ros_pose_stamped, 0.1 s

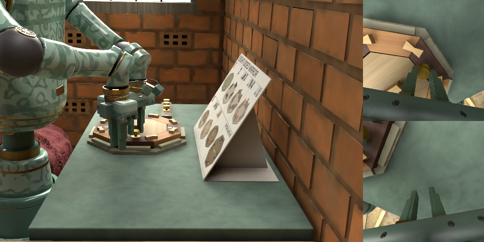R 379 -203 894, 0 1 -100, 79 -61 0, 23. L 393 -48 881, 0 0 -100, -66 -75 0, 24. Base. Camera 650 -1239 1284, -10 95 -29, 99 11 2
right_pose: {position: {x: 0.3793, y: -0.2028, z: 0.8937}, orientation: {x: -0.898, y: -0.439, z: -0.003, w: 0.002}}
right_gripper: {position: 0.0227}
left_pose: {position: {x: 0.3928, y: -0.0483, z: 0.8812}, orientation: {x: -0.935, y: 0.354, z: 0.001, w: 0.001}}
left_gripper: {position: 0.0238}
base: {forward: 0.0000, left: 0.0000, turn_left: 0.000}

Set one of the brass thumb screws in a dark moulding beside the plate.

right_pose: {position: {x: 0.3798, y: -0.2032, z: 0.8934}, orientation: {x: -0.898, y: -0.439, z: -0.003, w: 0.002}}
left_pose: {position: {x: 0.3931, y: -0.0485, z: 0.8783}, orientation: {x: -0.936, y: 0.353, z: 0.001, w: 0.000}}
left_gripper: {position: 0.0000}
